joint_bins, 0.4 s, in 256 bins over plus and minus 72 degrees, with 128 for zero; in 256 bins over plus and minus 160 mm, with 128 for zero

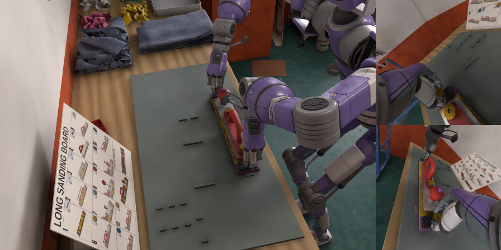R joints 137 71 -128 124 88 -33 -8, 426 -186 64, 0 0 -100, 54 84 0, 21, tips 15 28 125, 24 64 126, 6 66 125, -10 40 66. L joints 125 35 -113 121 73 -106 163, 430 180 64, 0 0 -100, -23 -97 0, 23, tips 15 -28 125, 24 -67 125, 7 -65 125, -10 -40 66. Torso joints 398. Base. Camera 695 856 915, -9 -71 -70, -98 19 -7

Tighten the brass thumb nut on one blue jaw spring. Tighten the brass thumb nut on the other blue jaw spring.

118 131 137 131 112 125 147 10 129 136 125 128 124 126 128 125 126 128 128 126 128 129 126 131 122 130 122 55 128 132 128 128 131 128 128 126 128 128 128 128 131 128 128 128
